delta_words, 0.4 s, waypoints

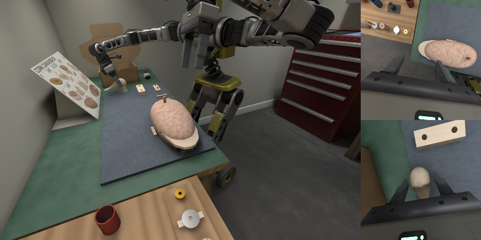R -390 326 971, 31 94 13, 39 0 -92, 66. L 22 108 438, -20 94 -28, -34 20 92, 80. Base. Camera 1197, -3 54 84, 100 6 0

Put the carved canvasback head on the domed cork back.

R right 3 down 10 away 1 tipaway 0 L right 0
